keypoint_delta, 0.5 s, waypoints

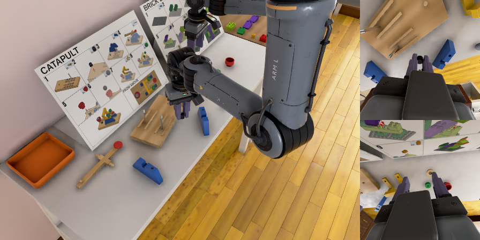R 65 675 1009, 0 100 0, 50 0 87, 60. L 10 706 680, 0 100 0, 94 0 34, 17. Base. Camera 782, 0 73 68, 100 -1 0

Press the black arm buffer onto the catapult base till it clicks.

R500500500 L458519592483500497515500509
